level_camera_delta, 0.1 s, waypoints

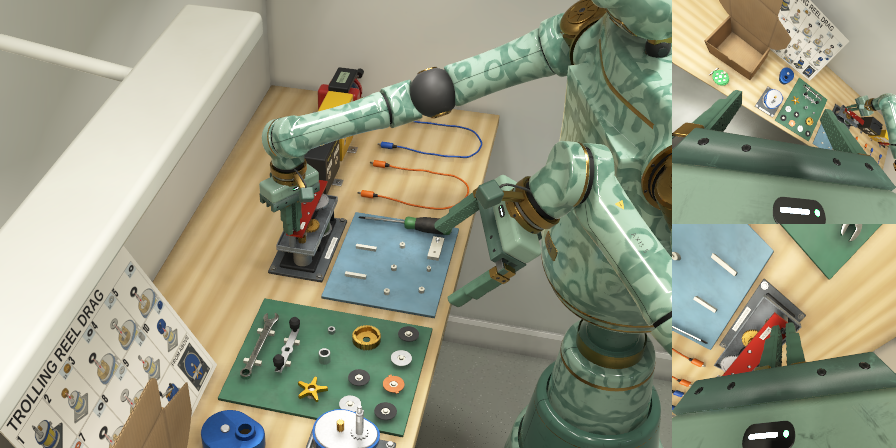R -102 1274 1574, 1 100 -1, -78 0 -62, 8. L 143 879 1011, -67 73 11, -8 -21 97, 110. Base. Camera 1396, -1 63 78, 100 1 0

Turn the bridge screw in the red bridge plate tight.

R501500501501553500492 L501500500 B500500500
